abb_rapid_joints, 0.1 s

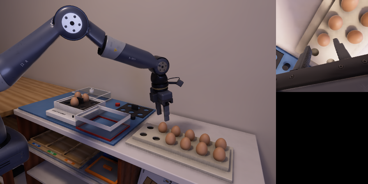R joints 42 59 48 0 61 -3, 547 -438 107, 15 -13 -98, -64 -77 0, 56. Torso joints 547. Base. Camera -143 -667 426, 85 44 -29, 47 -88 6
MoveAbsJ [42.1,59.1,48.1,0.4,61.1,-2.6], vmax, fine, tool0;
g_MoveTo 55.8;
Set_torso [546.6];
Set_base [0.0,0.0,0.0];

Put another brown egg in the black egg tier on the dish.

MoveAbsJ [42.4,60.3,47.0,0.3,60.9,-2.9], vmax, fine, tool0;
